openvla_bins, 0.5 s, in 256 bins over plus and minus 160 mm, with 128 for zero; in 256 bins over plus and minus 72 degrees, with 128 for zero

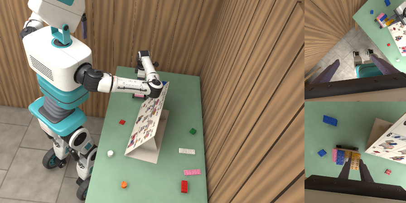R -77 -100 1881, -11 67 73, -8 73 -68, 30. L -440 -406 1648, -11 67 73, 78 52 -36, 128. Base. Camera 2182, 11 -67 -74

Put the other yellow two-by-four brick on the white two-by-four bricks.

126 129 132 128 127 127 3 128 128 128 128 128 128 255 128 128 128
